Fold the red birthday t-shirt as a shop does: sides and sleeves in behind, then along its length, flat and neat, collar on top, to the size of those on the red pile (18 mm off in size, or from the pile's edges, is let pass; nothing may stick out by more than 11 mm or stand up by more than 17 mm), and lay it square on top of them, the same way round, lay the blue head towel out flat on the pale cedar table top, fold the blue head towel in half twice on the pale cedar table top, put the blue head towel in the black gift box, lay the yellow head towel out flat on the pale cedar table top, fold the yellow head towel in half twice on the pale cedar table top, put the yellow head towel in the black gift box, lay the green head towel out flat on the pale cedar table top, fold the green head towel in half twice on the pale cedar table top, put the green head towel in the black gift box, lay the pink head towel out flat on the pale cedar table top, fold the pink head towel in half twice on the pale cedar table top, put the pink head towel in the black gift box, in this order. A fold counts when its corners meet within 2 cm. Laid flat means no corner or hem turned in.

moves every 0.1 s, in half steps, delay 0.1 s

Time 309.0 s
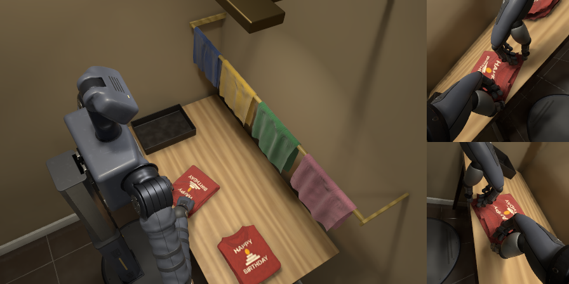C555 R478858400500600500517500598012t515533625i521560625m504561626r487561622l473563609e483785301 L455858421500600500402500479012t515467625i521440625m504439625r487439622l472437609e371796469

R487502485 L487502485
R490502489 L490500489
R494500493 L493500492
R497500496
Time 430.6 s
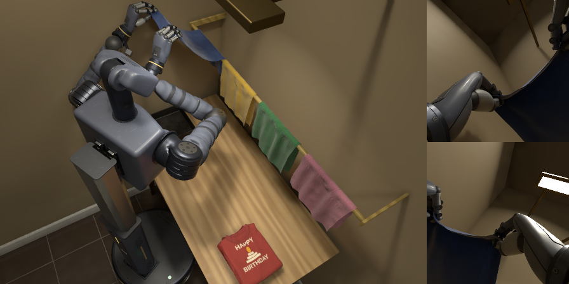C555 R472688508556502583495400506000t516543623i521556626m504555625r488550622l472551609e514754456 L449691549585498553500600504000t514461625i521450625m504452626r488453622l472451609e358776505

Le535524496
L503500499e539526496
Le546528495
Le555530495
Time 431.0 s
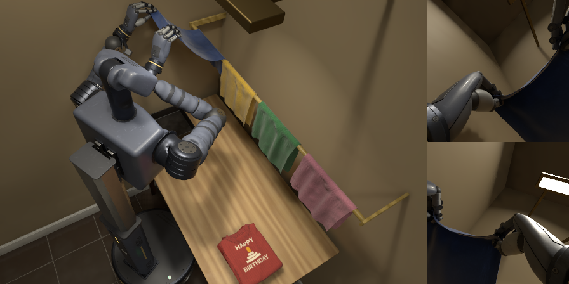C555 R471688509556502583495400506000t516543623i521556626m504555625r488550622l472551609e514754456 L449691549585498553501600504000t514461625i521450625m504452626r488453622l472451609e365780504

Le565532493
Le570530491
hold
hold
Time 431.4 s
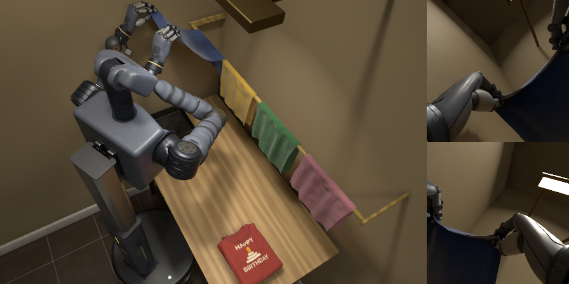C555 R471688509556502583495400506000t516543623i521556626m504555625r488550622l472551609e514754456 L449691549585498553501600504000t514461625i521450625m504452626r488453622l472451609e378787502

hold
hold
R501494494499500502500e503490504 L501494494
R504486486499498502500e511478505 L506486487499498502500
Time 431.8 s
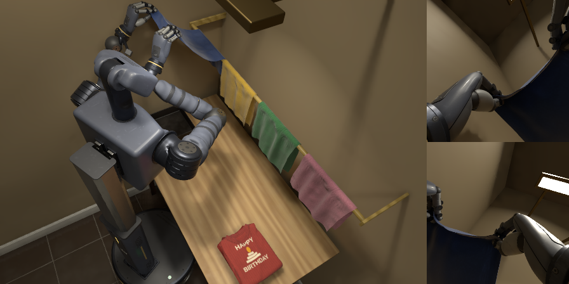C555 R471688508556503583495400506000t516543623i521556626m504555625r488550622l472551609e514753456 L449691549585498553500600504000t514461625i521450625m504452626r488453622l472451609e380787502

R507476479497498501500e516462508 L508476477498496504500
R510468474496498503500e522448510 L510468469497496505500
R511458467496496505500e524432511 L510458465497496505500
R510452465494496504500e529420509 L510450465497496505500
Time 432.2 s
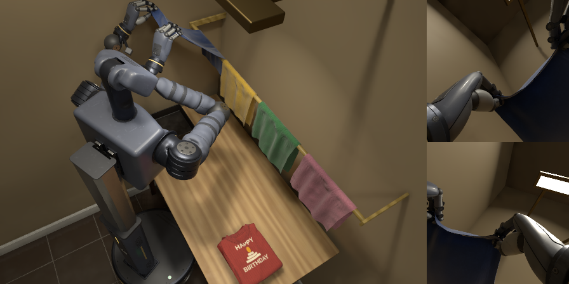C555 R473683504554505584497400508000t516543623i521556626m504555625r488550622l472551609e517746458 L451686544583501555497600502000t514461625i521450625m504452626r488453622l472451609e387786505

R510448465e529412505 L510446465
R508450468497498501500e527414499 L510450469499498502500
R507468481e514448498 L507468481
Re505478498
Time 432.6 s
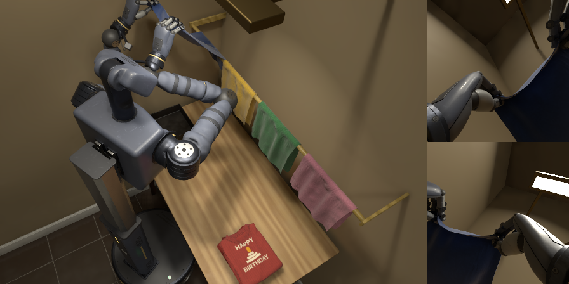C555 R475672497552508585498401511000t516543623i521556626m504555625r488550622l472551609e523727458 L453675537582503557495600501000t514461625i521450625m504452626r488453622l472451609e398776516

hold
hold
hold
hold
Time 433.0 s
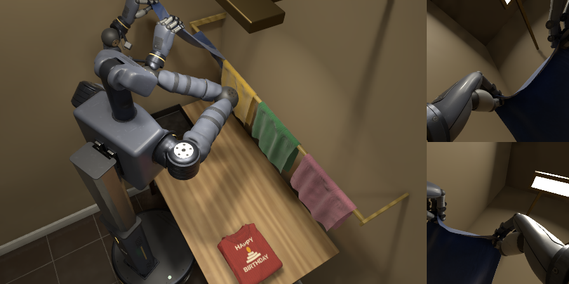C555 R475672497552508585498401511000t516543623i521556626m504555625r488550622l472551609e523726458 L453675537582503557495600501000t514461625i521450625m504452626r488453622l472451609e398776516

hold
L502500496
hold
hold
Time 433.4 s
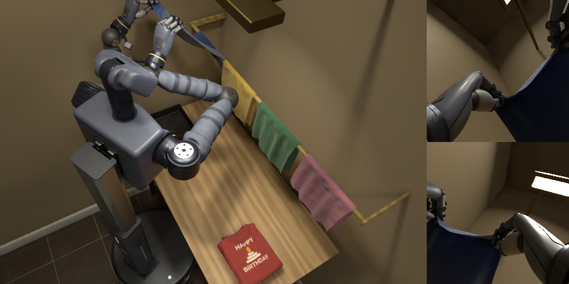C555 R475672497552508585498401511000t516543623i521556626m504555625r488550622l472551609e523726458 L453675537582503557495600501000t514461625i521450625m504452626r488453622l472451609e398776516

hold
hold
hold
B496500501
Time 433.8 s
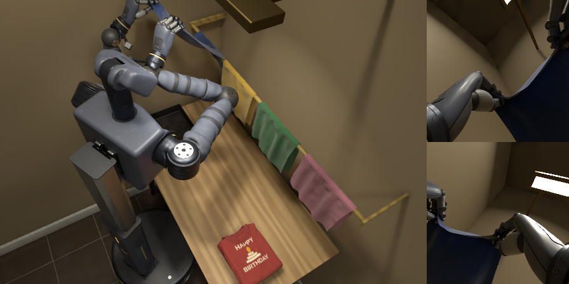C555 R475672497552508585498401511000t516543623i521556626m504555625r488550622l472551609e523726458 L453675537582503557495600501000t514461625i521450625m504452626r488453622l472451609e399776516

B483500500
L497498496 B467500500
B457500500
B457500500
